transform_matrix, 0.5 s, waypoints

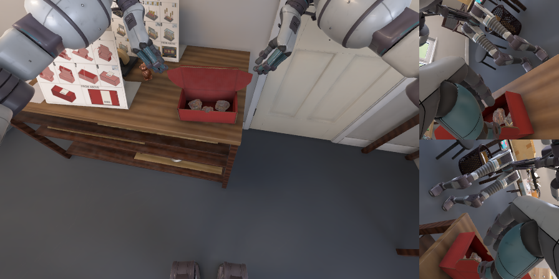R 776 -167 988, 7 54 -84, -100 5 -6, 30, tips 21 33 153, 30 83 155, 6 83 154. L 778 202 985, 11 -44 -89, 98 18 3, 31, tips 22 -32 153, 29 -83 154, 5 -83 154. Base. Camera 217 3 1344, 54 2 -84, 3 -100 0
right matrix: -0.012 -0.997 0.075 0.776 -0.837 0.051 0.545 -0.167 -0.547 -0.056 -0.835 0.988; gripper: 0.030; thumb: 0.021 0.033 0.153; index: 0.030 0.083 0.155; middle: 0.006 0.083 0.154
left matrix: -0.149 0.983 0.110 0.778 0.881 0.183 -0.437 0.202 -0.450 0.032 -0.893 0.985; gripper: 0.031; thumb: 0.022 -0.032 0.153; index: 0.029 -0.083 0.154; middle: 0.005 -0.083 0.154
base: 0.000 0.000 0.000

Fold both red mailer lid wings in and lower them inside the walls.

right matrix: -0.014 -0.997 0.077 0.776 -0.839 0.053 0.542 -0.168 -0.545 -0.057 -0.837 0.988; thumb: 0.022 0.032 0.154
left matrix: 0.072 0.997 0.014 0.799 0.891 -0.058 -0.451 0.199 -0.449 0.045 -0.892 0.992; gripper: 0.030; index: 0.030 -0.084 0.155
